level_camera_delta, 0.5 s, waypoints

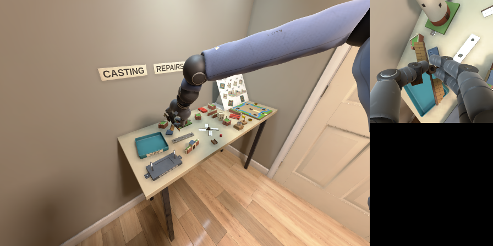R -57 354 605, -27 78 56, 78 52 -34, 4, tips 0 -16 176, 15 5 176, -15 16 178. Base. Head -1 31. Camera 510, 0 53 85, 100 0 0

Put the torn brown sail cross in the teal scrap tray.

R456512489514469472496t500506498i500498499m500492497
